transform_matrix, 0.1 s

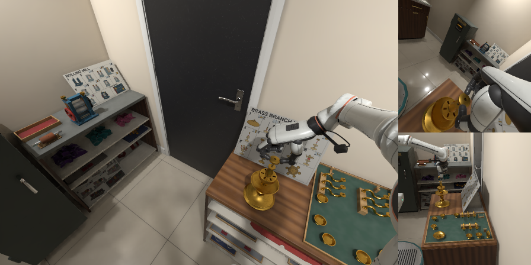R 541 184 1050, -2 0 -100, -20 98 1, 18, tips 24 38 155, 24 91 156, 9 64 89, -15 61 79, -31 60 72. Base. Camera 13 202 1591, 63 40 -67, 53 -85 0
matrix: -0.980 -0.196 -0.017 0.541 -0.196 0.981 0.002 0.184 0.017 0.006 -1.000 1.050; gripper: 0.018; thumb: 0.024 0.038 0.155; index: 0.024 0.091 0.156; middle: 0.009 0.064 0.089; ring: -0.015 0.061 0.079; little: -0.031 0.060 0.072
base: 0.000 0.000 0.000

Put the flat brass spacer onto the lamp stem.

matrix: -0.980 -0.196 -0.017 0.540 -0.196 0.981 0.002 0.184 0.016 0.005 -1.000 1.044; gripper: 0.003; thumb: 0.025 0.045 0.152; index: 0.025 0.084 0.153; ring: -0.015 0.062 0.079
